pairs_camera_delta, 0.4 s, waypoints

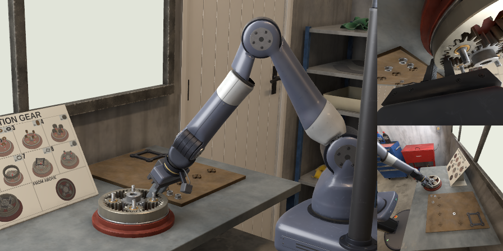R -99 200 1713, -46 68 58, -67 17 -73, 19. Base. Camera 673, 2 -97 -25

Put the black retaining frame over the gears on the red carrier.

position x=+0 y=+0 z=+0 rotation rx=+0.7 ry=+0.6 rz=-0.3 grip=+15 | base forward=+0 left=+0 turn_left=+0.0
